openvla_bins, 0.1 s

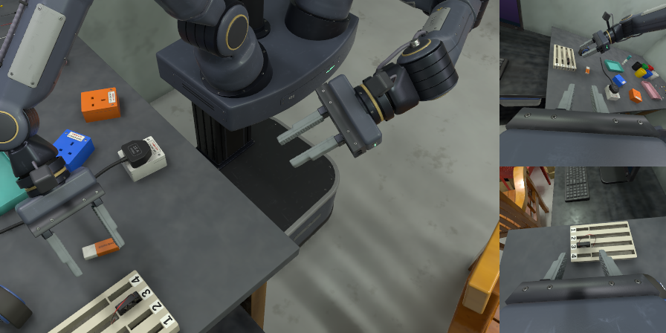R -231 131 713, 45 85 29, -75 53 -40, 62. L 64 -26 713, -85 50 15, -45 -85 27, 30. Camera 764, 0 -61 -80

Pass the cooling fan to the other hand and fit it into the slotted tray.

126 123 126 128 128 128 143 128 128 128 128 128 128 70
